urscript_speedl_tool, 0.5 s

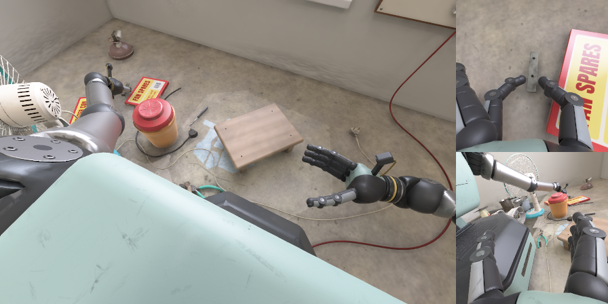R 203 428 177, -97 7 23, 24 25 94, 126, tips 0 -75 145, 23 74 147, 0 74 147, -23 74 147. L -538 684 753, -11 74 66, 99 16 -1, 20, tips 0 20 145, 23 -102 129, 0 -18 147, -23 -102 130. Camera 717, 0 87 49, 100 0 0

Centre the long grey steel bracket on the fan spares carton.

speedl(in_tool([0.000, 0.000, 0.000, 0.00, 0.00, 0.00]), a=5) # right
rq_move(0) # right
set_thumb([0.000, 0.000, 0.000]) # right
set_index([0.000, 0.000, 0.000]) # right
set_middle([0.000, 0.000, 0.000]) # right
set_ring([0.000, 0.000, 0.000]) # right
speedl(in_tool([-0.001, -0.003, 0.001, 0.00, 0.00, 0.00]), a=5) # left
rq_move(213) # left
set_thumb([0.000, 0.000, 0.000]) # left
set_index([0.000, 0.000, 0.000]) # left
set_middle([0.000, 0.000, 0.000]) # left
set_ring([0.000, 0.000, 0.000]) # left
